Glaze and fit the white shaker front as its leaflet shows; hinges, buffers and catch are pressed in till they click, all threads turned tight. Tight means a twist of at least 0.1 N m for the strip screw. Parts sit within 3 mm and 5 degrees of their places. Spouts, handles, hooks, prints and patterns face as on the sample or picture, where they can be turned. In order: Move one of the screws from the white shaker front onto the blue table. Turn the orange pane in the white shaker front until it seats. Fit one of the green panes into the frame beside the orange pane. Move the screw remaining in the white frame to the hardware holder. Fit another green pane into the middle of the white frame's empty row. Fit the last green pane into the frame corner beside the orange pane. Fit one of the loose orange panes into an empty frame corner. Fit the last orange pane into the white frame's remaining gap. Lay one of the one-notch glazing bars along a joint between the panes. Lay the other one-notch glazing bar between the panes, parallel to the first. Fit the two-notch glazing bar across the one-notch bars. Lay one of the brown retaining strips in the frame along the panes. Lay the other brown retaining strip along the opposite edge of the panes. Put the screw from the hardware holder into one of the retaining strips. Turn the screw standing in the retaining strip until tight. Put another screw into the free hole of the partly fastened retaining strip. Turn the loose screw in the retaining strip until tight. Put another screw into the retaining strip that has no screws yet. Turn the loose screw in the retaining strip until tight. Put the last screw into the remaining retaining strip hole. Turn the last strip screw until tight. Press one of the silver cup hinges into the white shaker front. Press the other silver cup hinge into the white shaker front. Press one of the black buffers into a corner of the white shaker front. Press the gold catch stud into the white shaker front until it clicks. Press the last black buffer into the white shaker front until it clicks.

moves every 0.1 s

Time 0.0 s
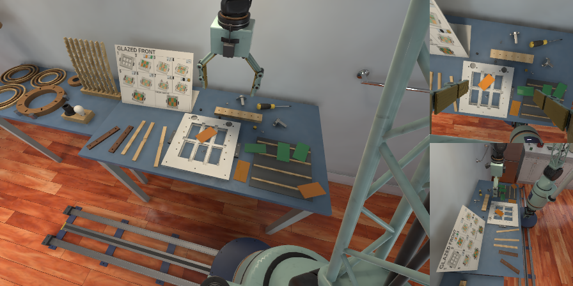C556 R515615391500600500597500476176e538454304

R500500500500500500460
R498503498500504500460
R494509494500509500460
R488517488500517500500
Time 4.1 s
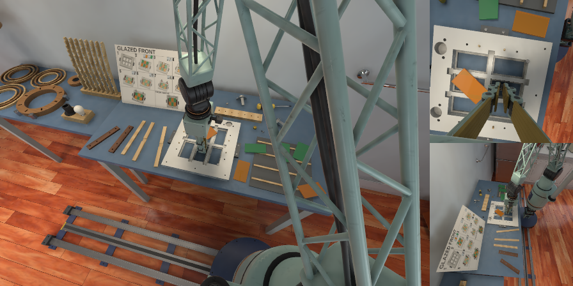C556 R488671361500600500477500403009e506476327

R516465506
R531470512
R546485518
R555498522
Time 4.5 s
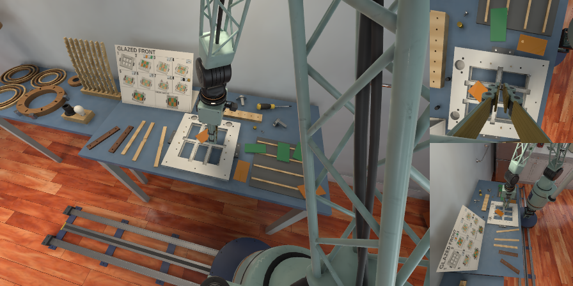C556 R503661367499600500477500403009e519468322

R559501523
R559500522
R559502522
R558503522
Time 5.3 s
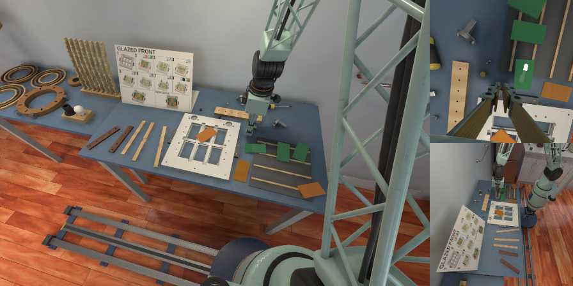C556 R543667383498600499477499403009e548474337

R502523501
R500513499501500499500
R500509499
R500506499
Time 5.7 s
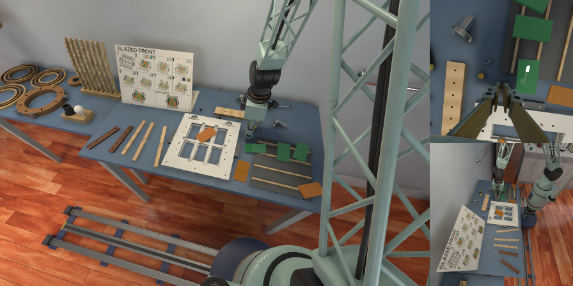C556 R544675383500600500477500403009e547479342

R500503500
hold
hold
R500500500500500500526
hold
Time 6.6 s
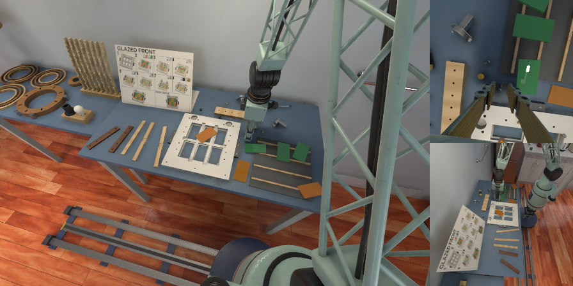C556 R544675383500600500477500403036e547480343

R500495500
R500487500
R497475500500498500500
R491464500500495500500
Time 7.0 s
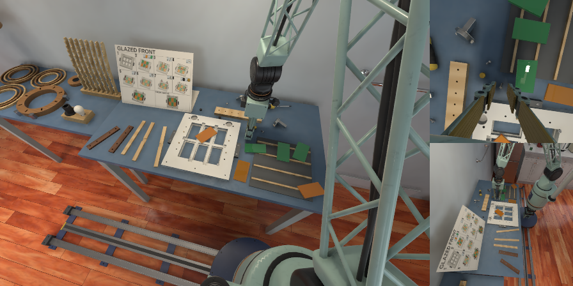C556 R543670383500600500478500402036e547476338

R477466500500489500500
R458481501500480500500
R445496502499473500500
R440500502499470500500
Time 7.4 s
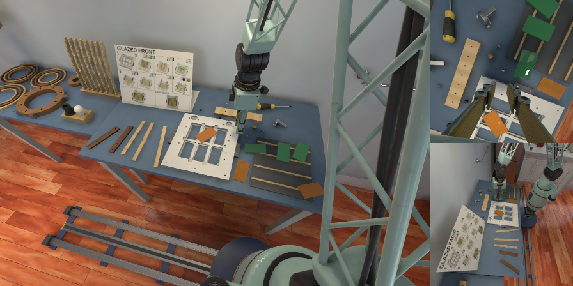C556 R528660383501600501505501400036e537470330

R441500501499470501500
R441501502500471501500
R444501501500472502500
R448501501500474502500
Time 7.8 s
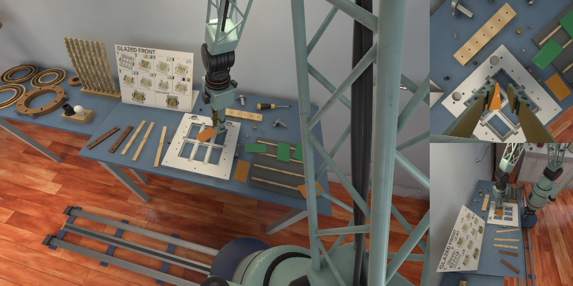C556 R506660384502600500542500409036e521472329

R461505501500481502500
R477510500500489502500
R491510500500495502500
R497506500
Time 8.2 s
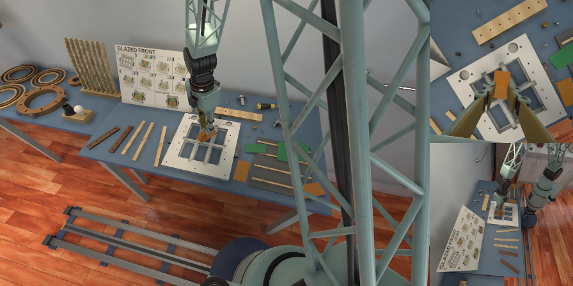C556 R491663384502600500564499423036e514476330

hold
hold
hold
R500500500500500501534
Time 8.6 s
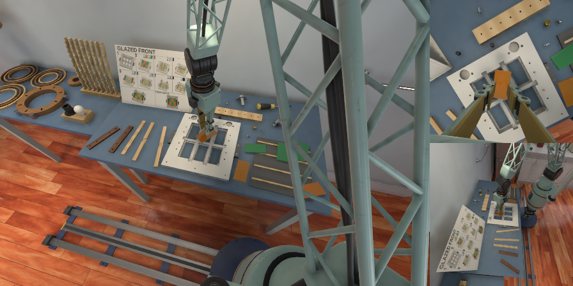C556 R491663384500600501564500423036e514476330

hold
hold
hold
hold
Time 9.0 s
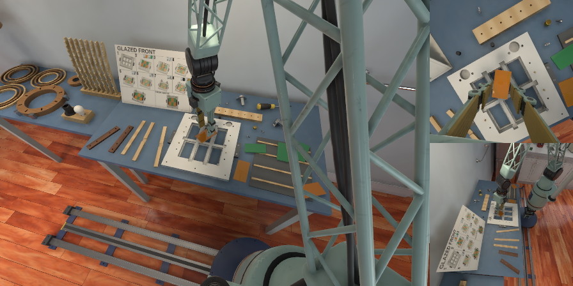C556 R491663384500600501564501423063e514476330

hold
hold
hold
R500504500
R500512500
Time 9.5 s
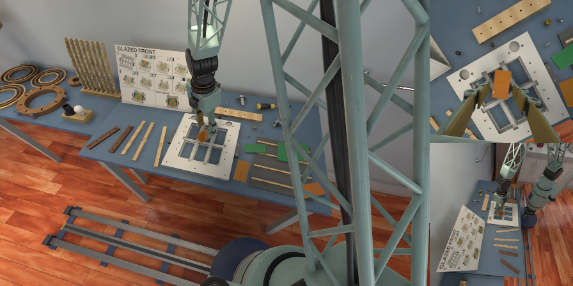C556 R491664384500600501564501423070e514476331

R500517501
R500516501
R500512500500501500500
R500509500
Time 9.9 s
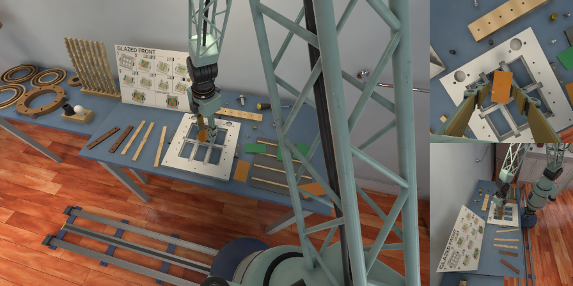C556 R491671384500600500563500422070e512480335

R500506500
hold
hold
hold
R500500500500500500480
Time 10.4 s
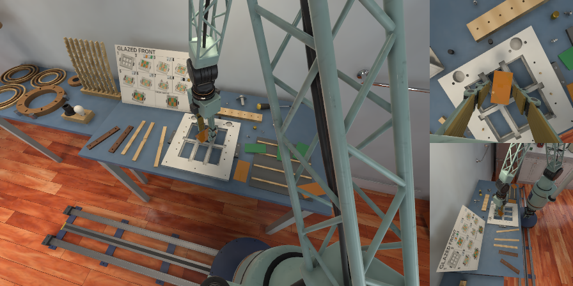C556 R491672384500600500563500422070e512481336

hold
hold
hold
hold
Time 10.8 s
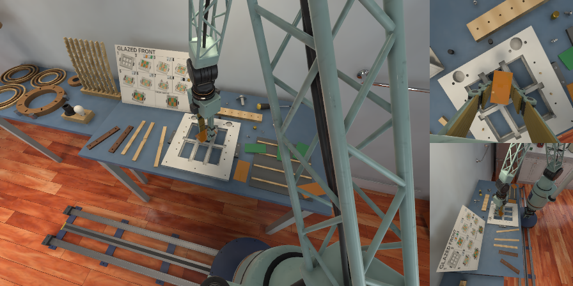C556 R491672384500600500563500422055e512481336

hold
R501496500500499500493
R501488500500499500504
R500484500500494500500
R501488501500485500500
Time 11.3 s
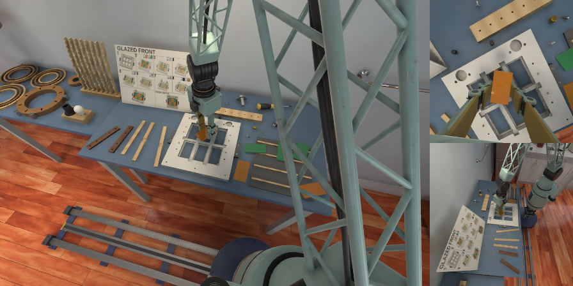C556 R491668384500600500566500425055e513479334

R501495502500477500500
R502499503500472500500
R502499502500472500500
R502500502500475500500
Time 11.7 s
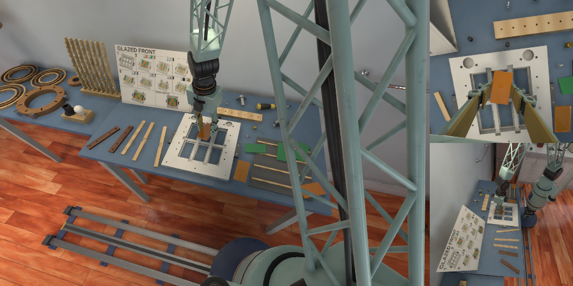C556 R492666385499600500590501456055e514478333

R501501502500481500500
R500504501500488499500
R500505500500493499500
R500503500
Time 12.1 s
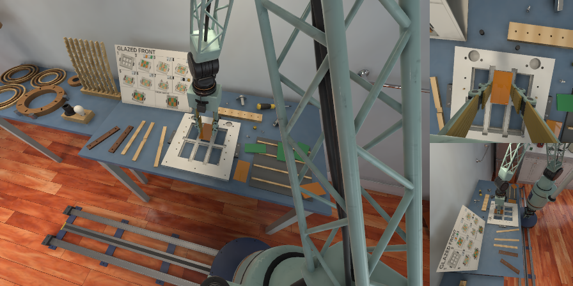C556 R492668386500600500597500476055e514479334

hold
hold
R500505500
R500509500500500501500
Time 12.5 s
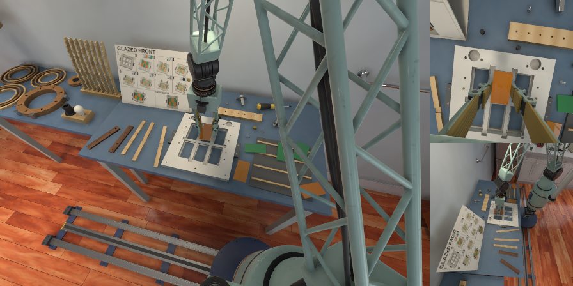C556 R492669386500600500597500476055e513480335

R500510501
R500507500
R500504500
hold
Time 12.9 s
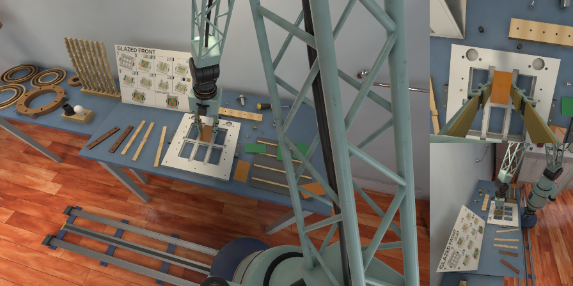C556 R492672386499600500597501476055e513482337

hold
R500500500500500500510
R500500500500500500509
hold
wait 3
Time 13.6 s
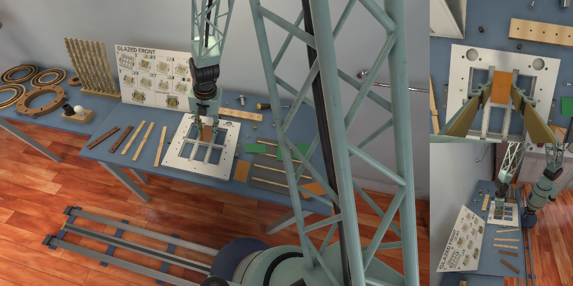C556 R492672386499600500597501477057e513482337

hold
hold
R500495500
R500485500
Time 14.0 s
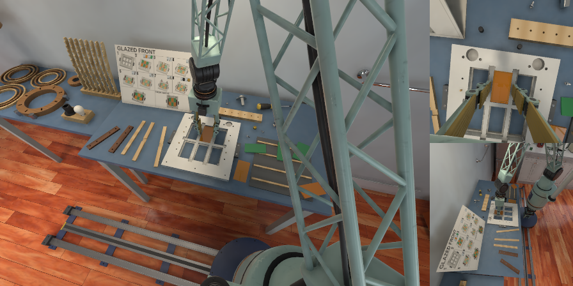C556 R492671386499600500597501477065e513481336

R499473499
R497464500
R492457499
R483451498
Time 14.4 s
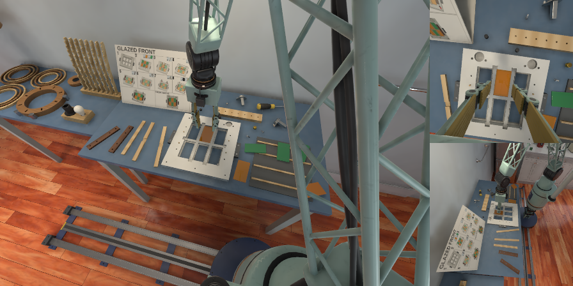C556 R491659386499600500597501477065e516472327

R469459495
R453478492
R441495491
R437501489
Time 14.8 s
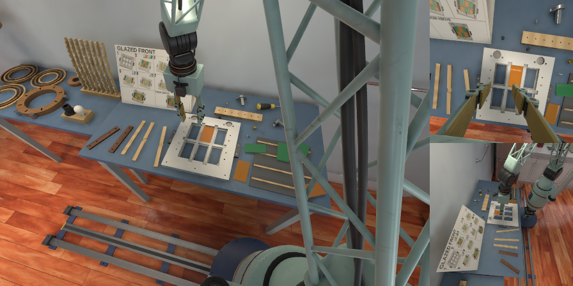C556 R473645382500600500597500476065e509468318

R437503489
R437504490500500501500
R438504490
R438504489
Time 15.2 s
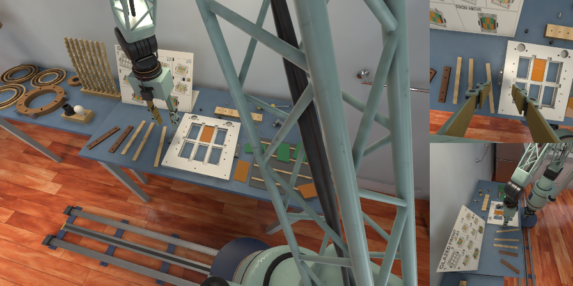C556 R446646378502600500597498476065e493474315

R440503490
R444503490
R454503492
R466503494
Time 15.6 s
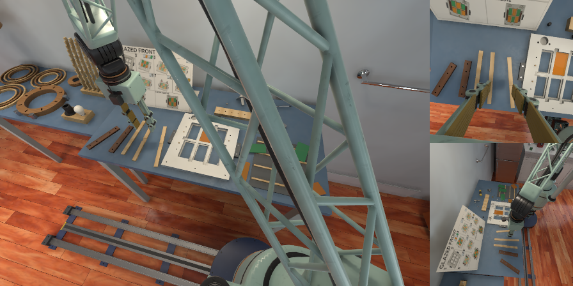C556 R423647374502600500597498476065e479480313

R480502497
R492501499
hold
hold
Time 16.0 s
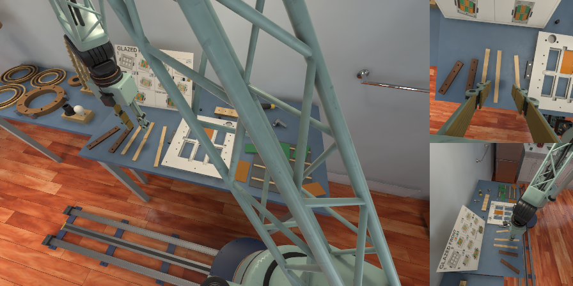C556 R417647373501600500597500476065e477481312

hold
B500498500
B500493500
B500485500
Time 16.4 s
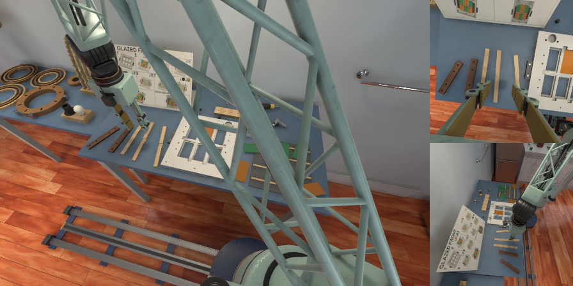C556 R417647373500600500597500476065e477481312

B500477500
B500469500
B500462500
B500455500
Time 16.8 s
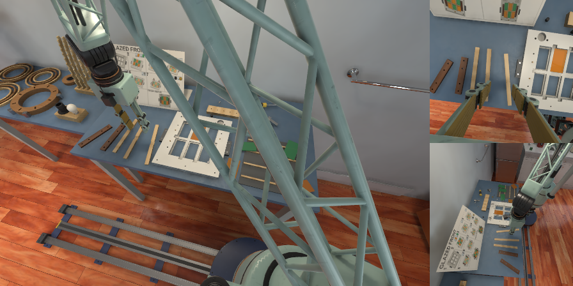C556 R417647373500600500597500476065e477481312

B500450501
B500445501
B500441500
B500437500
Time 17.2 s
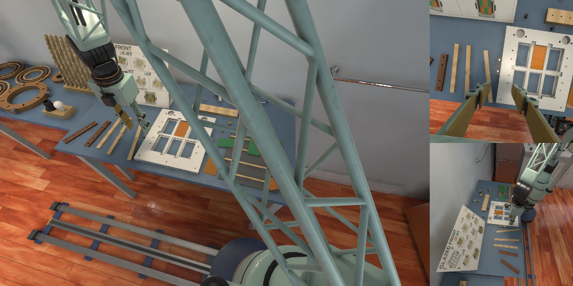C556 R417648373500600500597500476065e481481312

B500435500
B500434501
B500433501
B500434500
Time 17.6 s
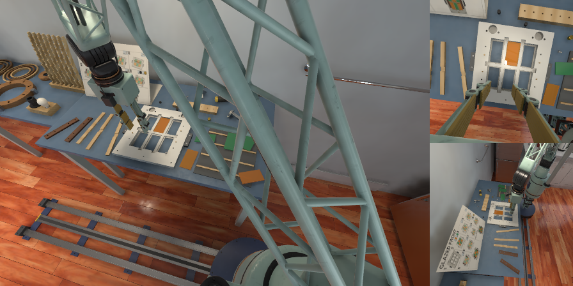C556 R417648373500600500597500476065e477481312

B499435500
B499438500
B500441501
B500445500
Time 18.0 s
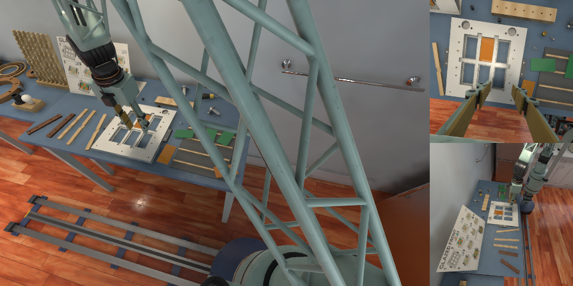C556 R417647373500600500597500476065e477481312

B500450500
B500456500
B500463500
B500470500
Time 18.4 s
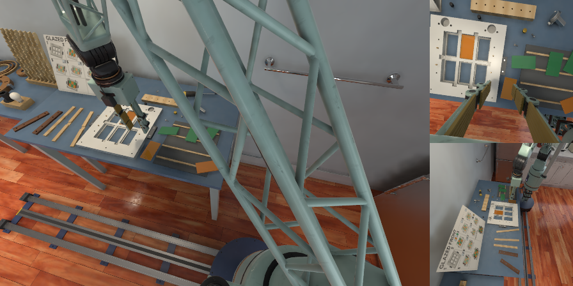C556 R417647373499600500597501476065e477481312

B500477500
B500485501
B500493501
hold
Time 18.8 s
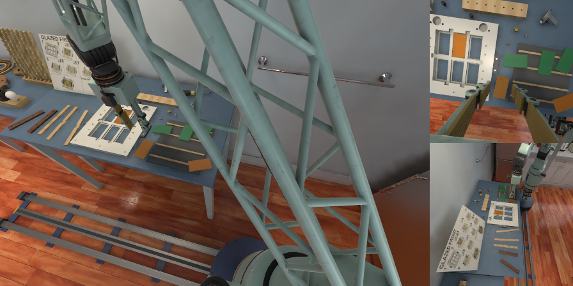C556 R417647373499600500597501476065e477481312

hold
hold
hold
R502501503500505499505
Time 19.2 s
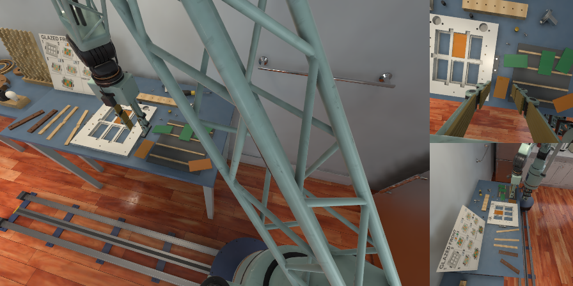C556 R417647373500600500597500476065e477481312

R503503506500511499500
R505505510500518498500
R507506513501525496500
R508507515501529495500
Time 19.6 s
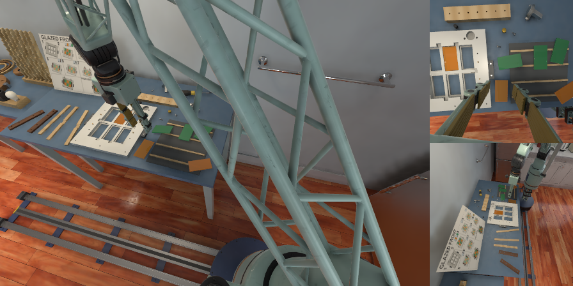C556 R419649376502600500590498457069e476484315

R509507516500532495500
R510507517499533496500
R510508517499533496500
R509507517498532495500
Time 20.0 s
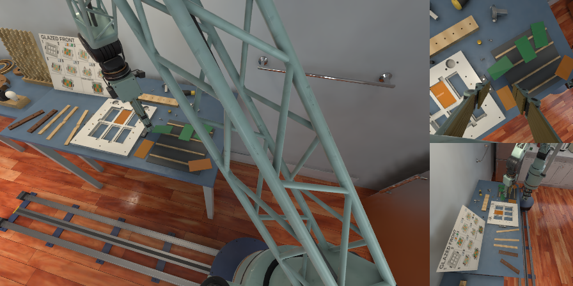C556 R423652383508600496559492419069e475490322

R509507517498532496500
R509508518498533496500
R510509516497532497500
R508513514497528498500
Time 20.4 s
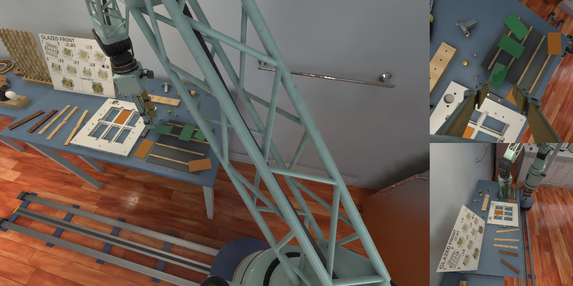C556 R427655391511599487512486402070e476498332

R507518511498522499500
R503520507499512499500
R501519502500504500500
R500511500
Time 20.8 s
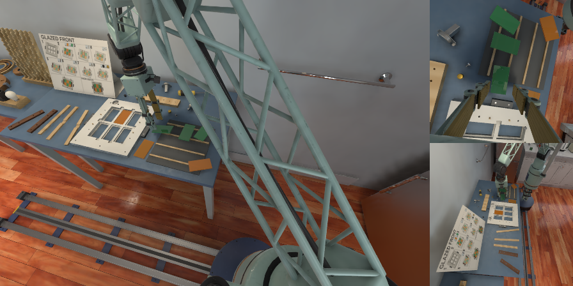C556 R429664395509598481485482403070e476505338

hold
hold
hold
R500507500
